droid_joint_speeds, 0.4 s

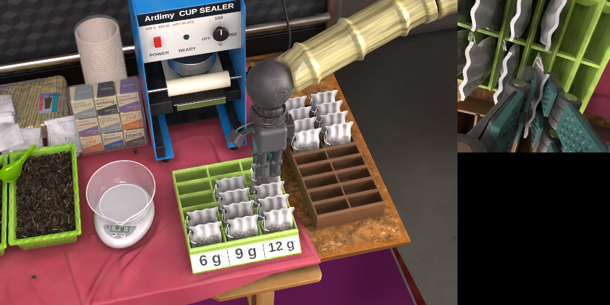R joints 124 50 53 113 106 75 12, 676 -264 106, 1 0 -100, 66 -75 1, 8. Torso joints 424. Base. Camera 235 640 1274, 34 -58 -74, -87 -48 -2

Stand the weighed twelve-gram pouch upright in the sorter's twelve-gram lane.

[-0.07, -0.01, -0.04, 0.01, -0.07, -0.09, 0.02, 0.95, 0.000, 0.000, 0.000, 0.000]
